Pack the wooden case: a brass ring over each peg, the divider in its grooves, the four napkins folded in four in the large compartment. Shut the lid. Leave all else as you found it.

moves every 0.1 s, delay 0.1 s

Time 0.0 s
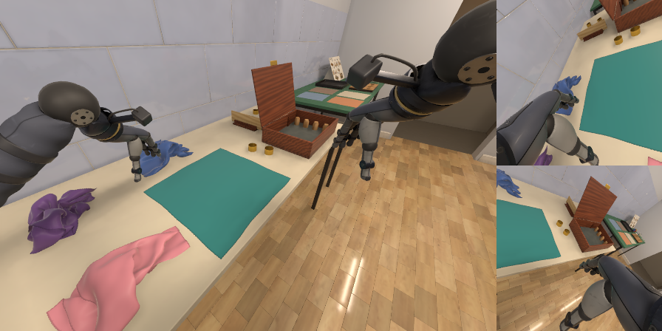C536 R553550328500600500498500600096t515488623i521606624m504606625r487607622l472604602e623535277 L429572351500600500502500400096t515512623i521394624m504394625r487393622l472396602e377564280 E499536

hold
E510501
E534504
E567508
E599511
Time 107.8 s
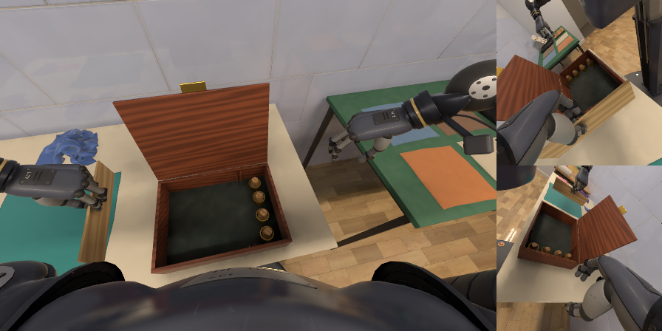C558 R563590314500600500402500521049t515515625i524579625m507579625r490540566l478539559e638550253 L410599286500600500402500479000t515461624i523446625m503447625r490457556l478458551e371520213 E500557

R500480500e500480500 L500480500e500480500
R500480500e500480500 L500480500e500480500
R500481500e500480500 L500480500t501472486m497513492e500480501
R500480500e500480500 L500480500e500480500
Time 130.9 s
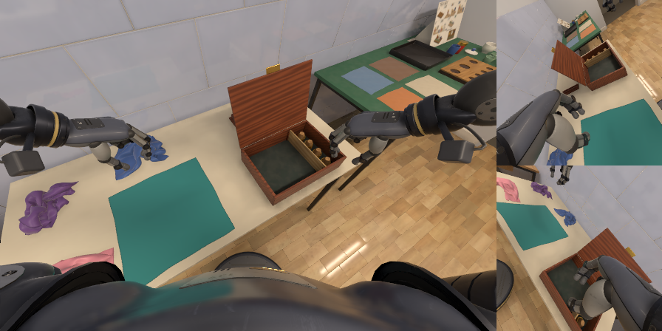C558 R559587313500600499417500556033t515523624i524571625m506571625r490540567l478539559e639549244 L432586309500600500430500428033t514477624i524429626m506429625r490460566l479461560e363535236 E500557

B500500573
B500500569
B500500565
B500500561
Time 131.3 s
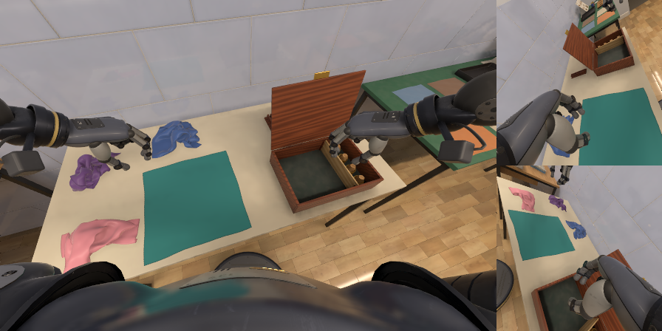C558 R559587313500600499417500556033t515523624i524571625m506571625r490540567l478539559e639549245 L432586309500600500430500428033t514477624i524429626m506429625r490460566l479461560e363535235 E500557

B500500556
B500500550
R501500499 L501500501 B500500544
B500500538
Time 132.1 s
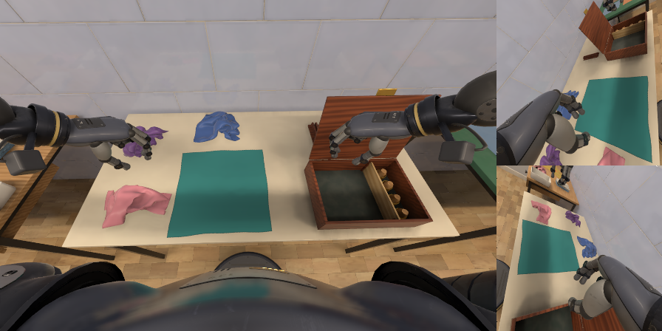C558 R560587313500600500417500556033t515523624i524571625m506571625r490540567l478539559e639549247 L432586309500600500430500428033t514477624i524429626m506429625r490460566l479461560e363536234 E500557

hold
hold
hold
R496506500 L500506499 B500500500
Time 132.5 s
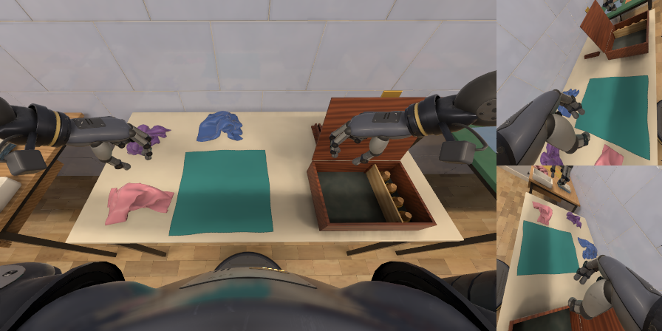C558 R560587313500600500417500556033t515523624i524571625m506571625r490540567l478539559e639549248 L432586310500600500430500428033t514477624i524429626m506429625r490460566l479461560e363536233 E500557

R492513500 L499514499
R486522500500501500500 L498524499
R481529500 L498532498
R478534500 L498536498
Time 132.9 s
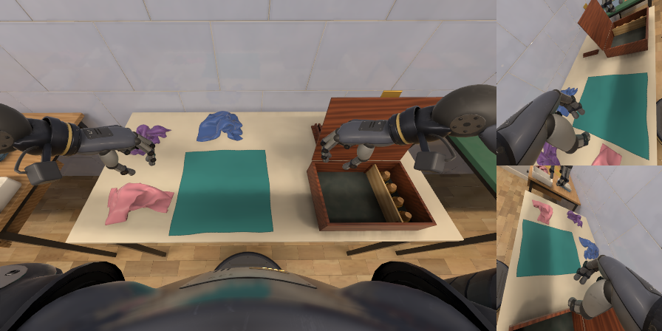C558 R555594313500600499418500557033t515523624i524571625m506571625r490540567l478539559e638550251 L432594309500600500430500429033t514477624i524429626m506429625r490460566l479461560e363536233 E500557

R478535500500501500500i500499500r500500499 L498537498500499500500
R478536500i500501500 L498538498
R478536500501501500500i500501500 L498538497
R478535500501501500500i500501500 L498537497
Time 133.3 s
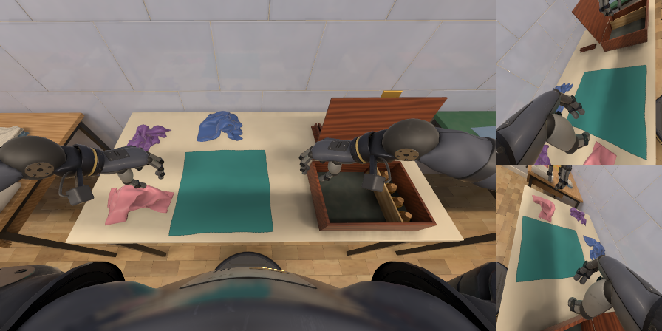C558 R544612313500600499419500558033t515523624i524571625m506571625r490540566l478539559e635558263 L431613308500600500431500428033t515477624i524429626m506429625r490460566l479461560e362539236 E500557

R478535499501501500500 L498537496
R479535497501502500500i500499500 L498537495
R479534495e489521518 L498536493
R480534491501502501500e488522514 L498535490501499500500
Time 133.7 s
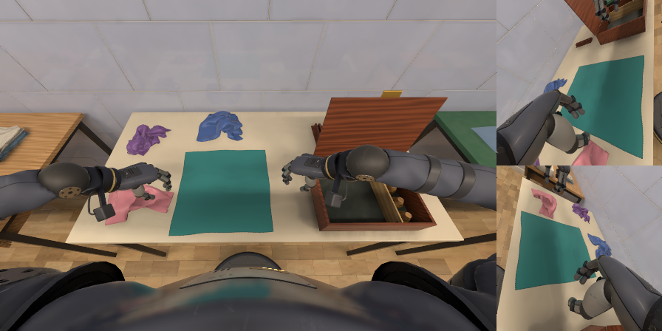C558 R536625312500600500420500560033t515523624i524571625m506571625r490540566l478539559e631565270 L430628306500600500431500428033t515477624i524429626m506429625r490460566l479461560e362545238 E500557

R482533487501503501500 L498534486
R483533483501503501500 L499533482501499499500
R483533481501504501500 L499532481
R483533481501504501500 L499532481501499499500
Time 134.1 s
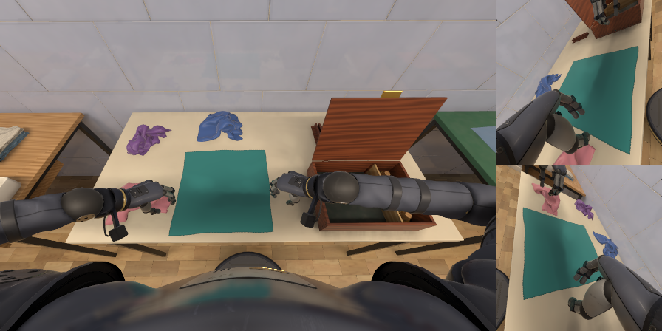C558 R527642305498600501423498564033t515523624i524571625m506571625r490540566l478539559e624580274 L430645299501600501432502427033t515477624i524429626m506429625r490460566l479461560e361551239 E500557

R484533481501503500500 L499533482
R486534482501503500500 L499533484501500500500
R488535484501503501500 L499533486501500500500
R491535486e489522492 L500532490
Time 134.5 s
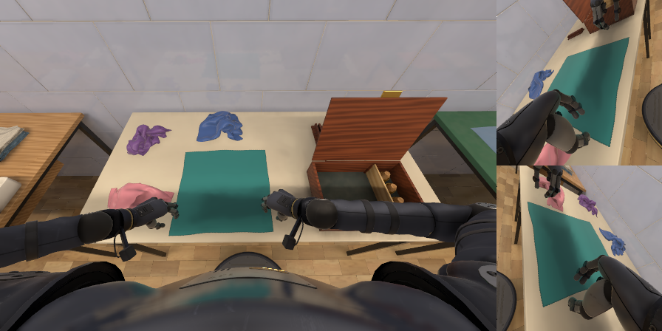C558 R520658297498600502426497567033t515523624i524571625m506571625r490540566l478539559e619593271 L429660291502600502432503427033t515477624i524429626m506429625r490460566l479461560e362559240 E500557

R494534488 L500530493
R497528492 L500525496
R498522494 L500519498
R499516497 L500513499
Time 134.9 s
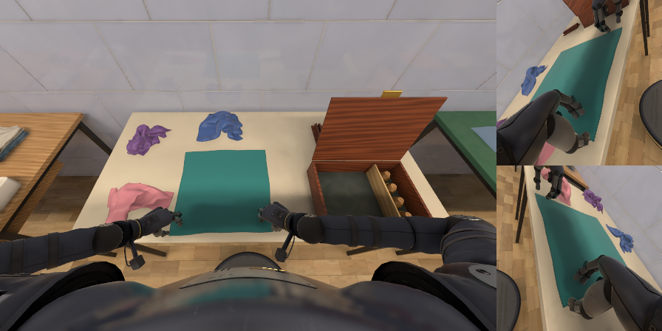C558 R519669293497600502426497567033t515523624i524571625m506571625r490540566l478539559e616599268 L429670289502600502432503427033t515477624i524429626m506429625r490460566l479461560e363566239 E500557

R500511499 L500508499
R500506500 L500505500
R500503500 L500504500
R501503500 Lt501500500
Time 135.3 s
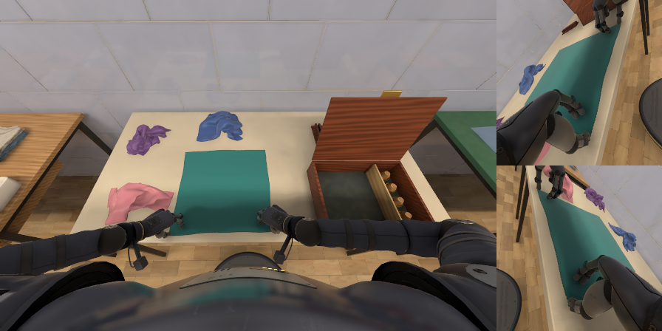C558 R518673293497600502426496567033t515522624i524571625m506571625r490540566l478539559e614601267 L429673289502600503432503427034t514478624i524429626m506429625r490460566l479461560e364570239 E500557

hold
Rt500500501
hold
Rt500502500i500498500m500498500 Lt501499501i500502500m500502500
Rt501506499i500496499m500497499 L500502501t501495499i499505499m500503499l500500499
R501502501t502514497i499493498m500493498r500500497l501501498 L500501501t502486497i499508498m500507498r500500497l501500497
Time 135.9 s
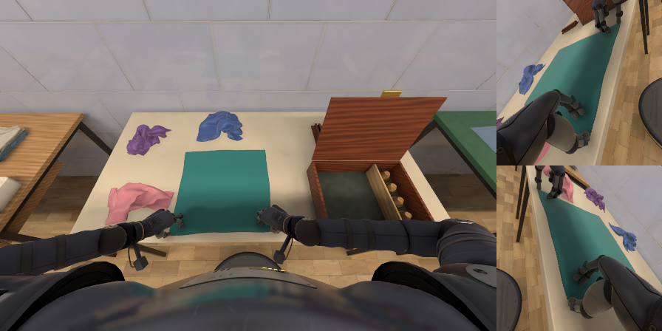C558 R518673293497600502426497567030t515524624i524569625m506569625r490540566l478539559e614601268 L429673289502600502432503427030t514476624i524431625m506430625r490460566l479461560e364570239 E500557

Rt502521494i499490498m500490497l501501497 Lt503478494i499512497m499511497
Rt502523492i499489497m499489496r500500497 Lt503477492i499512497m499511496r500500497l501499497
Rt501515495i499491498m499492498r500500497l501500498 Lt499510503i501495502m500497502r500500503l500500502
Rt498483506i501508503m500507504r500500502l500499503 Lr500500502l500500502
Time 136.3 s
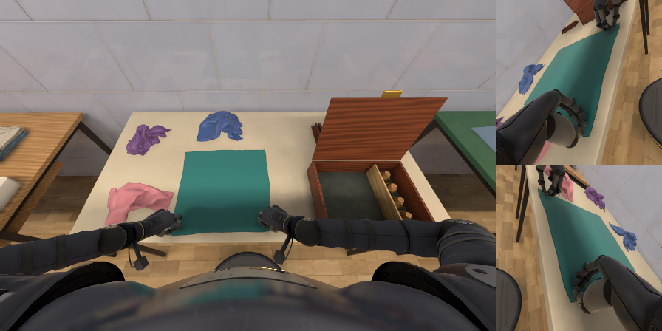C558 R518673293497600502426497567000t517546618i523558622m506558621r490540562l479540556e615601267 L429673289502600502432503427000t517454618i523443623m505441622r490460563l479461557e364570239 E500557

Rt498479507i501510503r500500502l500499503 Lr500500502
Rt499484505i501506502m501507503l500500502 Lt499505502i500499501m500499501r500500501l500500501
Rt500493501r500500502l500500501 Lt500502501i500501500
Rt500498501i500498500m500498500 Lt500499501i500503500m500503500
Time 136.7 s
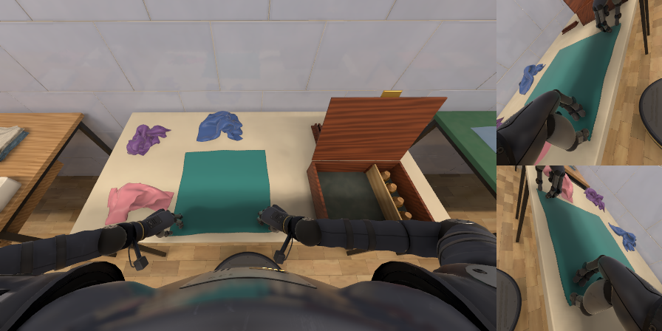C558 R518673293497600502426496567019t515531623i524565625m506566625r490540565l479539559e614601267 L430673289502600503432503427021t515471624i524435626m506434626r490460566l479461559e364570239 E500557

Ri500498500l500500501 Lt500495499i500503499m500502499
Rt499500501i500497500m500496500 Lt501490497i499505498m500504498r500499498l500499498
Rt500504499i500497499m500497499 Lt500497499i500502499m500502499r500499500l500499500
Rt500500501i500498500m500498500 Lt501491498i499505499m500505499r500500499l500500499
Rt501507498i499496499m500496498r500500499l500500499 Lt501484494i499509498m500509497r500500497l500500498
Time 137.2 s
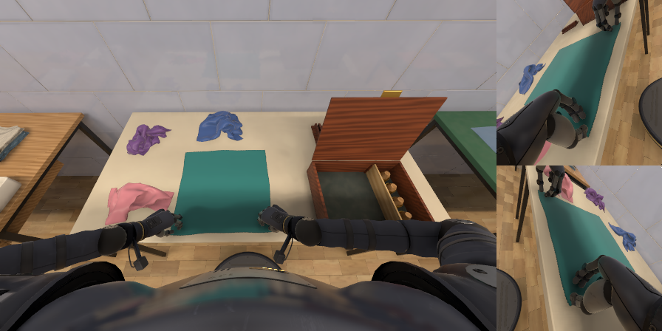C558 R518673293497600502426496568015t515532624i524562625m506562625r490540566l479539560e615601267 L429673289502600503432503427010t516464623i523439624m506438624r490459565l479460558e364570239 E500557

R500501500t500499501i500500501m500500501r500500501l501500500 Lt502479491i498511496m500511495
Rt500498501m500501501 Lt499511503i501495501m500496502r500500502l500500501
Rt499495502m500502501r500500501l500500501 Li501494502r500500502
Rt500501500i500497499m500498499 Lt499511504i501496502m500495503r500500503
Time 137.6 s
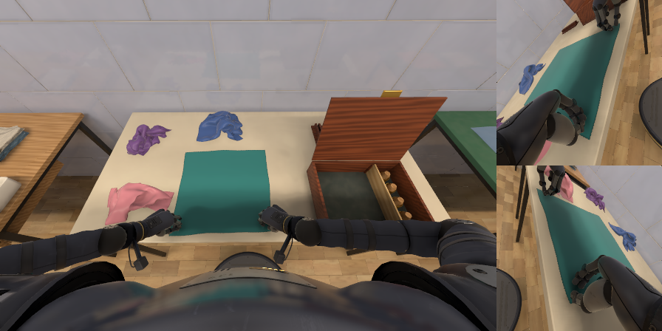C558 R518673293497600502426496567011t515535624i523561626m506561626r490540566l479539560e614601267 L429673289502600503432503427001t516458621i523442624m506442623r490460564l478461558e364570239 E500557

Rt501509497i499493498m500494498r500500497l500500498 Lt500497500i500502500m500502500r499500500l501500500
Rt502517494i499490497m500490496 Lt500500501i500499500m501500500r500500501l501500501
Rt500499501i501500501m500499501r499500500l501500500 Lt501490497i499505498m500505498r500500499l500500499
Rt500501500i500501500m499500500r500500501l500500501 Lt502481493i499509497m499509496r500500497l500500497
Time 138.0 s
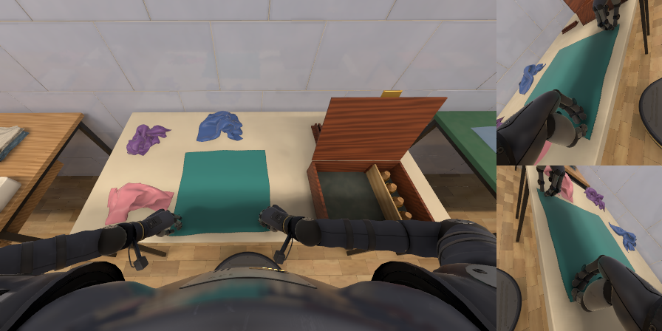C558 R518673293497600502426497568000t516545621i523555624m506554623r490540564l479539558e614601267 L429673289502600503432503427007t515462623i523440625m507440625r490460565l479461559e364570239 E500557

Rt499492503i501503501m500504502r500500502 Lt503477490i498512496m499511495
Rt499493502i500503501 Lt499509503i501495502m500496502r500500502l500500502
Rt499494502 Lt500501501i500501500m500500501r500500502l500500502
Rt500501500i500499500m500499500 L500500500t499510504i501499502m501498503r500500503l500500503
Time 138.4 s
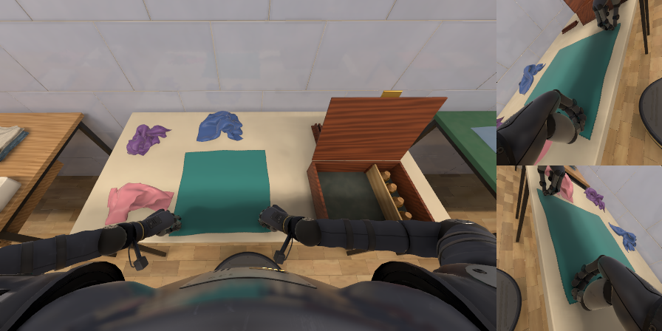C558 R518673293497600502426496567004t515539624i524558625m506558625r490540566l479539559e615601267 L429673289502600503432503427000t516455621i523443624m506445623r490460564l478461558e364570239 E500557

Rt501511496i499494498m500494497r500501498l500501498 Lt500501501i500501500m500500501r500500501l501500501
Rt502520492i498490496m499490495r500500497l501500497 Lt501490496i499505498m500505498r500500498l501500498
Rt500499500i500499500m500500501r500500501l500500501 Lt499504501i500500501m500499500r500500501l501500500
Rt500502499i500498499m500499500r500500499l501500500 Li501499501m500498501r500500501l500500501
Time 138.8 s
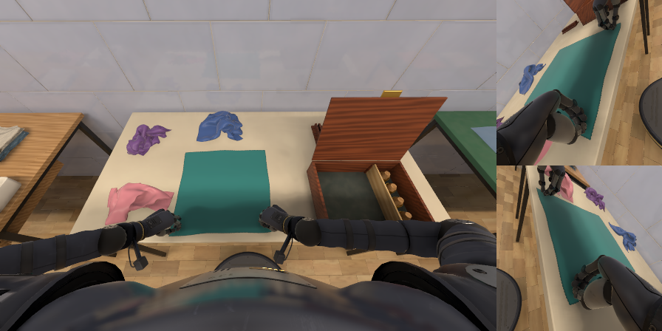C558 R518673293497600502426497568000t516546621i523554624m506553623r490540564l479539557e614601267 L429673289502600503432503427000t516456622i523445624m506446624r490460565l479461559e364570239 E500557

Rt501509496i499494498m500496498r500500497l500501498
Rt500497502i501498501m500497501r500500501l500500501 Lt500499501i501504500m500503501
Rm500499502
Rt500497503i500498501m500498502 Lt500497501i500505500m500505500
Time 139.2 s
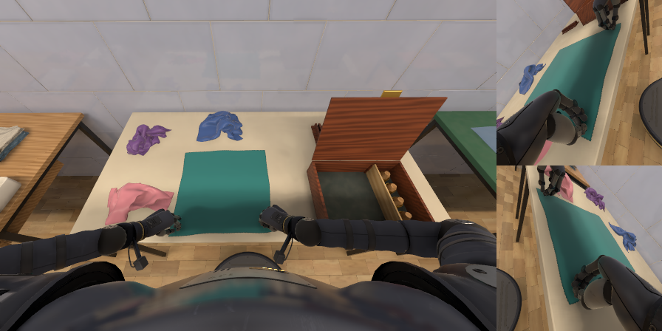C558 R518673293497600502426496567000t515543623i524553625m506552625r490540564l479539558e614601267 L429673289502600503432503427000t515460624i524446625m506445626r490460566l479461560e364570239 E500557

Rt500501501i500496500m500496500 Lt500496501i499505500m500506500
Rt500503501i500495500m500495500 Lt500495500i499505499m500506500
Rt500504500i500494499 Li499502499m500502499
Rt500505500 Lt501485495i498508497m499508496r500500498l500500499
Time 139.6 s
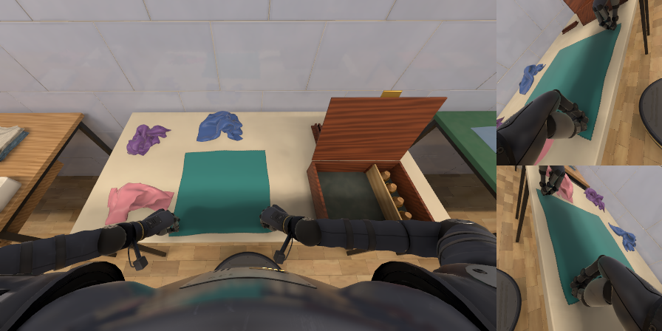C558 R518673293497600502426496567000t515542625i525551626m506550626r490540566l478539559e614601267 L429673289502600503432503427000t515458626i524450626m506450626r490460566l479461560e364570239 E500557

Rt500508497i498495498m500495497 Lt503474490i496513495m498512493r500500497l500500497
Rt502519492i496489496m499489494r500500497l500500498 Lt504468485i495516493m498516491r500500497l501500497
Rt503530486i494485493m498485491l501500497 Li494515493r500500497
Rt503530486i494484493r500500497 Lt502469485r500500497l501499498
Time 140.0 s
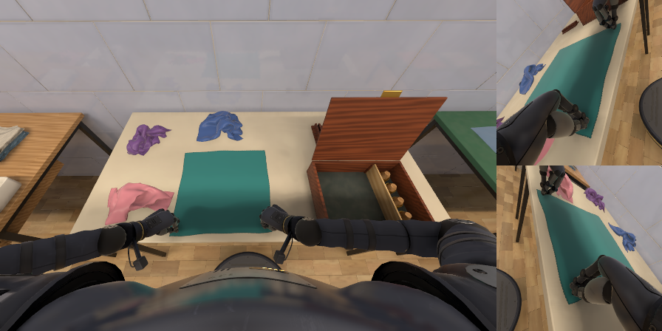C558 R518673293497600502426496567000t516544625i525549625m507547625r490540564l478539558e614601267 L429673289502600503432503427000t516455625i524450626m507452625r490460563l479461557e364570239 E500557

Rr500500497l501501497 Li495517492m498514492r500500497l500500498
Rr500500497 Lr500500497l500500498
Rr500500497l500500498 Lr500500497l500500498
Rr500500497l500500498 Li493514493l500499498
